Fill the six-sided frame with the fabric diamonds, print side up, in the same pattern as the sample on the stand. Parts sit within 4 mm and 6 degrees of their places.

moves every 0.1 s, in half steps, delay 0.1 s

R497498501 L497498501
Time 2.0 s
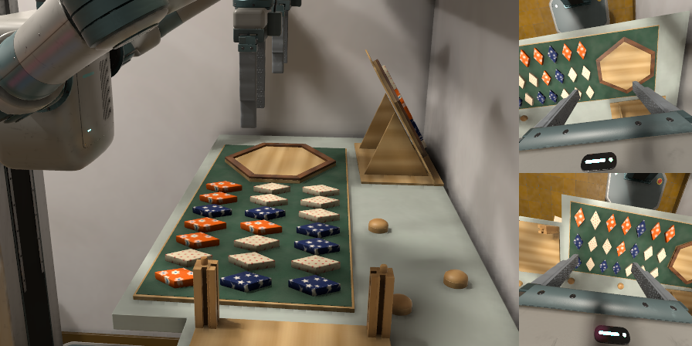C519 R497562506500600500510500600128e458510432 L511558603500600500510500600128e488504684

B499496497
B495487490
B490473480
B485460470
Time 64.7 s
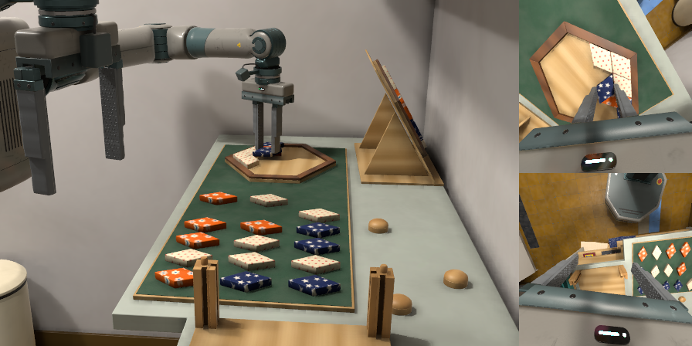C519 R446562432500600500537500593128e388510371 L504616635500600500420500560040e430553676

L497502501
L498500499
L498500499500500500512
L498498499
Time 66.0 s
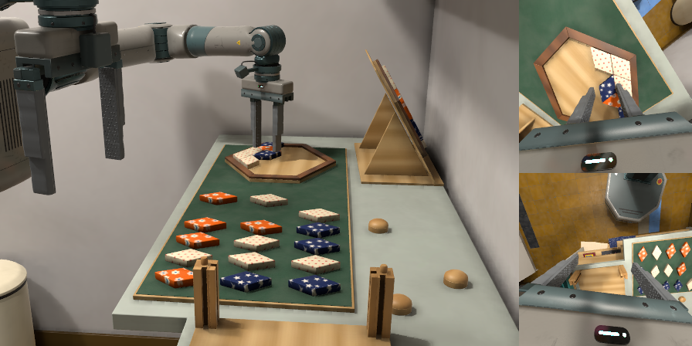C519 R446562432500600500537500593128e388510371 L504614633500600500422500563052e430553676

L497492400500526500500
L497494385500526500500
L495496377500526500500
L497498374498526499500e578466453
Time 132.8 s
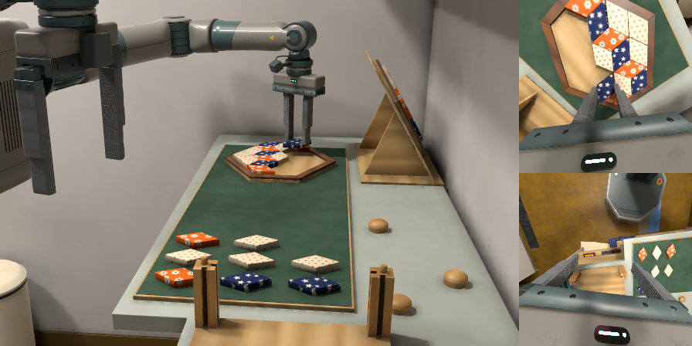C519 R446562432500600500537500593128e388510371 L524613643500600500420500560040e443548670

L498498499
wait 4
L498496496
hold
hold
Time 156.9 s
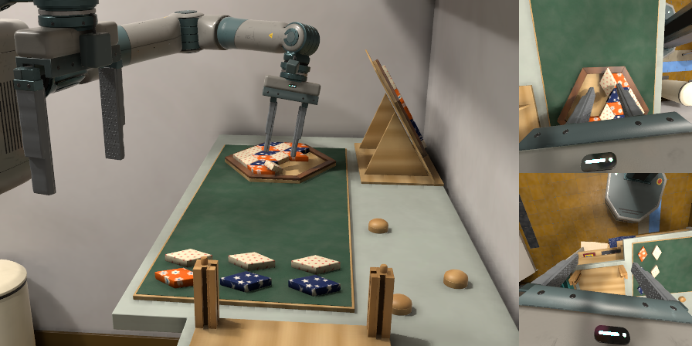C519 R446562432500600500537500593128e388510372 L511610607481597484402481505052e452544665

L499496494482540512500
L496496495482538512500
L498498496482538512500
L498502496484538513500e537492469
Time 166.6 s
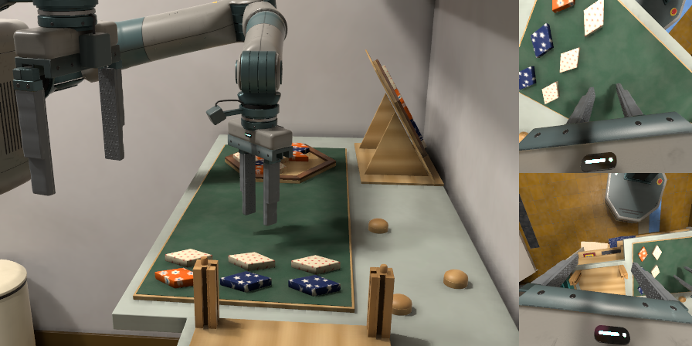C519 R446562432500600500537500593128e387510372 L499613515500600501439499579052e495529600

L480500367498512499500
L481502368498512499500
L482504371498510499500
L483504381497510501500
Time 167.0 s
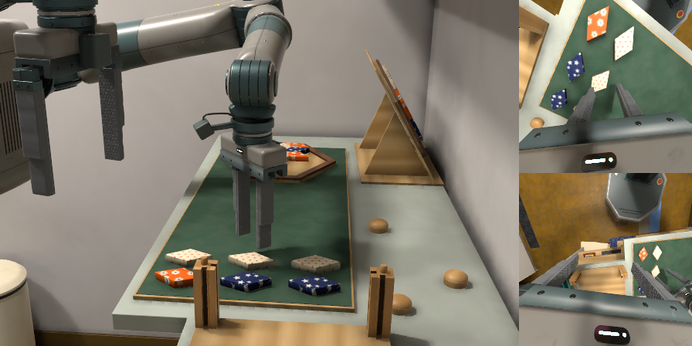C519 R446562432500600501537500593128e387510372 L497614492500600501444499583052e498529578

L483506398497510501500
L487504425498510499500e491510422
L492502450498508499500e492504447
L496500473
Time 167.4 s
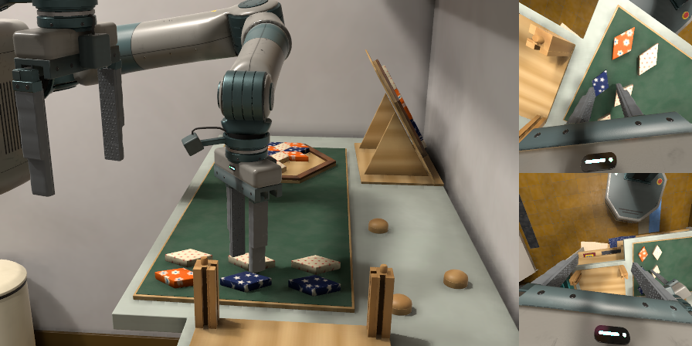C519 R446563432500600501537500593128e387510372 L494615475500600501449499586052e498531560

hold
hold
hold
hold
hold
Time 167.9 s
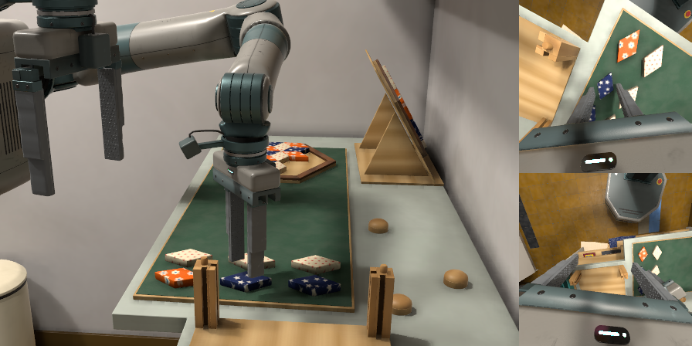C519 R445562432500600501537500593128e387510372 L494615473500600500450500587052e497531556

L499498504
hold
hold
L501498503
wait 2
L499510502
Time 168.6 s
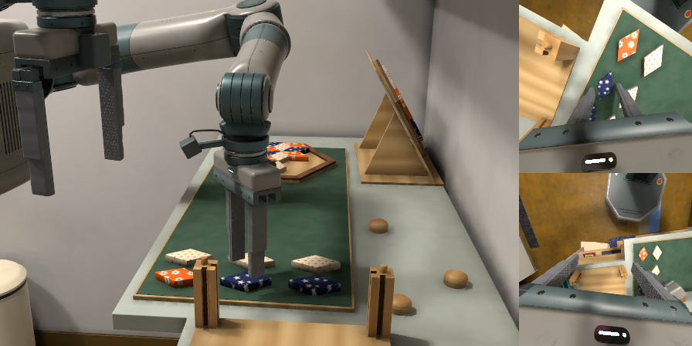C519 R445562432500600501537500593128e387510372 L494615473500600500450500587052e497531556

L499522502500498500500
L497528501
L499526502
L499518502
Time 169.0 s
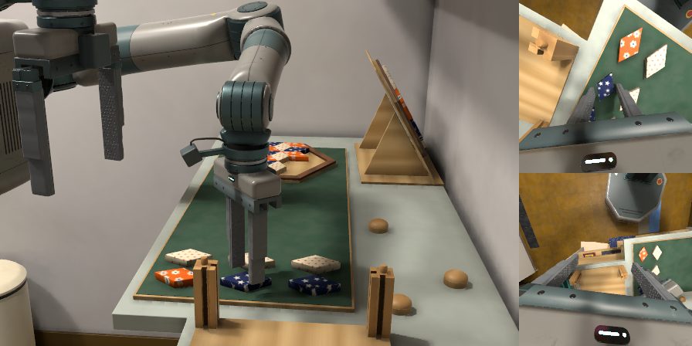C519 R445562432500600501537500593128e387510372 L495618473500600500450500586052e497533556

hold
hold
hold
L498500503500500500460
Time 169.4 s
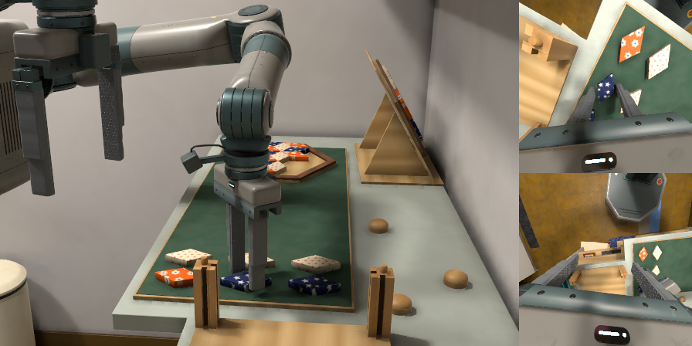C519 R445562432500600501537500593128e387510372 L495620473500600500450500586052e498534556

L498498503500500500460
L499498502500500500460
L499498502
L499490502
L499476502
L501462510
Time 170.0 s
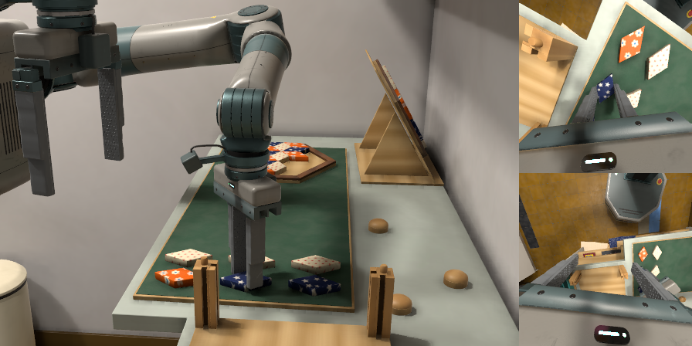C519 R446562432500600501537500593128e387510372 L494620473500600500450500586040e498534556

L502454523500498500500
L506458545500494500500
L513466571500492500500
L518478596500490500500
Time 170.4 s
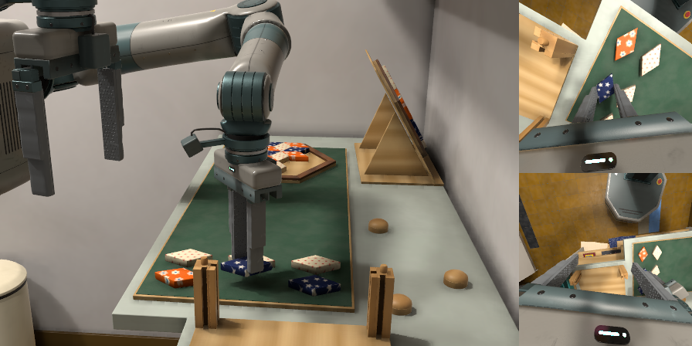C519 R445562432500600501537499593128e387510372 L495614476500600500449500586040e498531559

L523486618500490500500e506488611
L524492631500490500500e501492625
L524496638500490500500e495496631
L524498638502490501500e490502632
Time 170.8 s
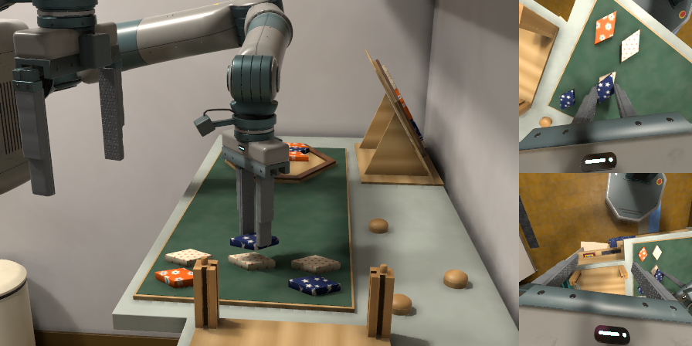C519 R446562432500600501537499593128e387510372 L498611493501600500444501583040e498528577

L524498638502490501500e483506628
L525498636502490501500e477508626
L525498636502490501500e471510624
L525498636502490501500e465512623
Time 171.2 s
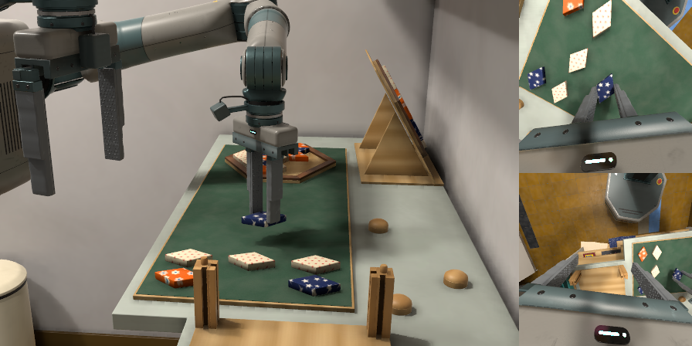C519 R446563432500600501537499593128e387510372 L502611516500600500439501579040e495529600

L525498636502490501500e459516621
L525498636500490500500e451520621
L525498636500490500500e447520613
L525498636501490498500e442522610
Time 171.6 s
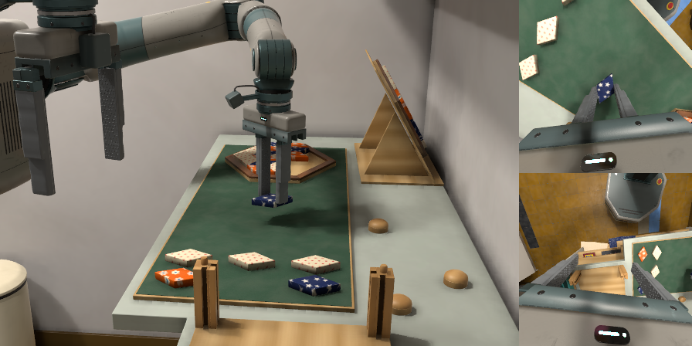C519 R446562432500600501537500593128e387510372 L507611539500600499435500576040e488531622

L525498636503490499500e439520604
L524498635503490499500e436524597
L525498636502490501500e435522589
L524498635502490501500e434526581
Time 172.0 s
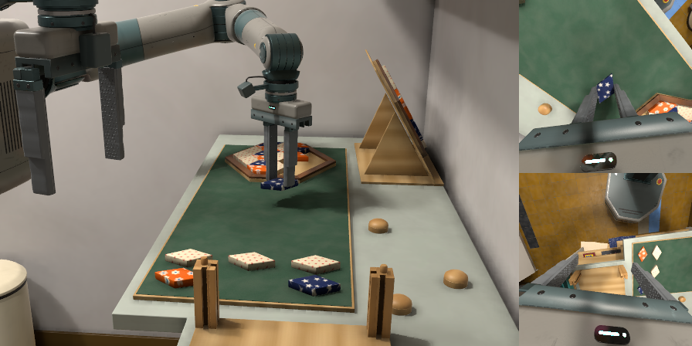C519 R446562432500600501537500593128e387510371 L511611562500600499430501572040e477534640

L525498636502490501500e433524576
L525498636501490498500e432526570
L525500636501490498500
L525502634501490498500
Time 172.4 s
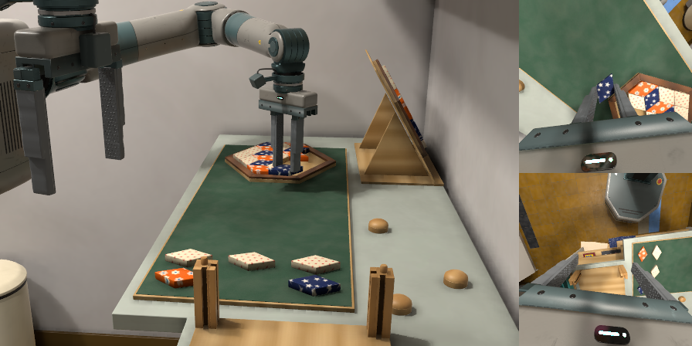C519 R446562432500600501537500593128e387510372 L515611586500600499426500568040e465539654

L525502634503490499500
L524504628503490499500
L521504614503490499500
L516504592503492499500
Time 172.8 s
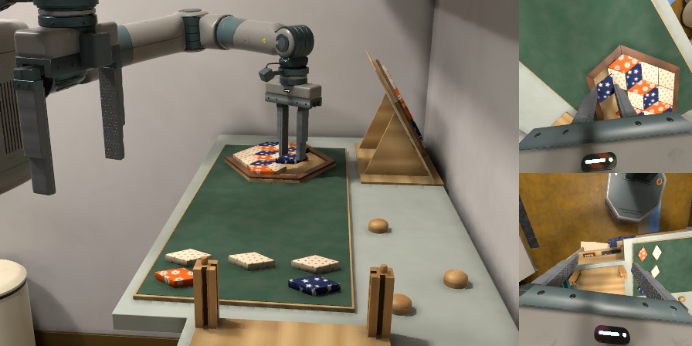C519 R446562432500600501537500593128e387510372 L519612608500600499423500563040e454544663

L511502567501494498500
L507500540501496498500
hold
hold
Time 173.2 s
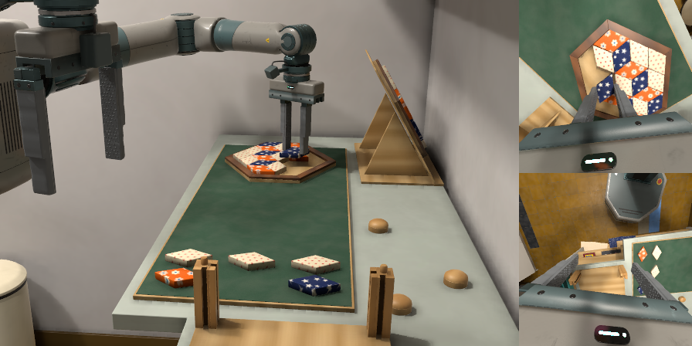C519 R446562432500600500537500593128e388510372 L521612621500600500420500560040e449546667

hold
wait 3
L496496495
hold
hold
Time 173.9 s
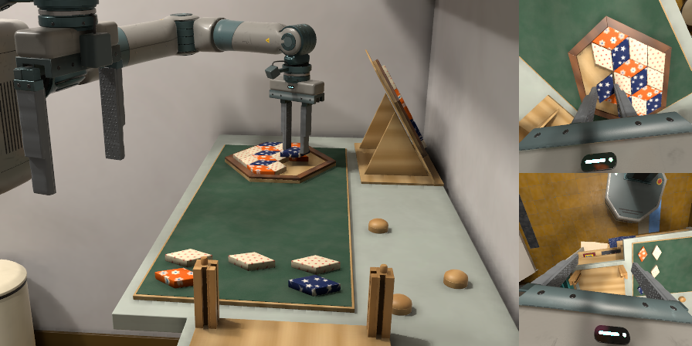C519 R446562432500600500537500593128e388510372 L522613622500600500420500560040e449546667

hold
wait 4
L497506501
L499514502
L499518502
